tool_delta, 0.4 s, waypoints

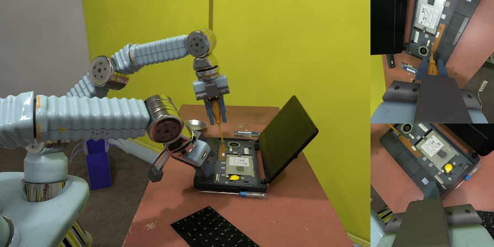R 45 375 628, 42 78 46, 74 -1 -67, 0. L 92 311 814, 22 97 -6, -97 22 1, 25. Camera 415, 0 37 93, 100 1 0

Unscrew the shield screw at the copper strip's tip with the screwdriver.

R499500502500500500501 L500500505500499382475
